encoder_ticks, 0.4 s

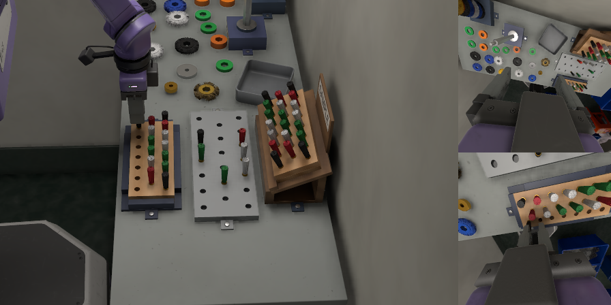R joints 155 -10 29 125 0 -32 49, 362 -70 80, 1 0 -100, -6 -100 0, 18. L joints 139 2 21 53 19 -107 50, 600 159 339, 0 0 -100, 0 -100 0, 94. Torso joints 688. Base. Camera 377 -1230 1082, 11 71 -69, 99 -12 3
3807,1930,2380,3467,2046,1678,2611,18,3635,2067,2292,2655,2268,826,2620,94,688,0,0,2048

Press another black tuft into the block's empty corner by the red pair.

3802,1923,2380,3461,2050,1669,2616,18,3624,2065,2292,2636,2273,813,2623,94,686,0,0,2048
